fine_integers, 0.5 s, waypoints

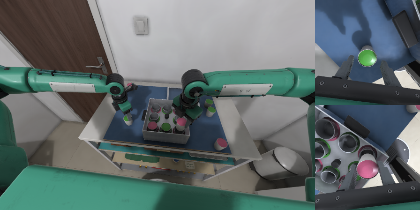R 416 -74 159, 0 0 -100, -71 -70 0, 47. L 471 221 94, 0 -1 -100, -71 -71 0, 62. Base. Camera 134 10 567, 67 7 -74, 11 -99 0
41597,-7399,15923,28938,-12122,-16,4669,47118,22141,9375,28974,-11982,77,6159,0,0,0

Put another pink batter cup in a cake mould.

41571,-7379,10594,28937,-12120,-24,4371,47160,22132,6752,28977,-11979,59,6159,-13,13,3
